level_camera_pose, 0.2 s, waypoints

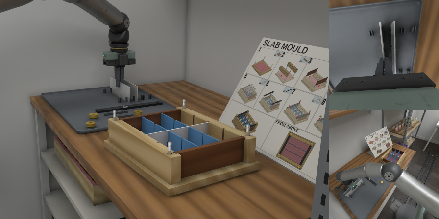R -162 344 1481, 0 100 0, 88 1 48, 2. Base. Camera 400, 0 29 96, 100 -2 0
R459586620500600500588501548002 B500500500

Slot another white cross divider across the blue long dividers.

R459584620500600500588500548000
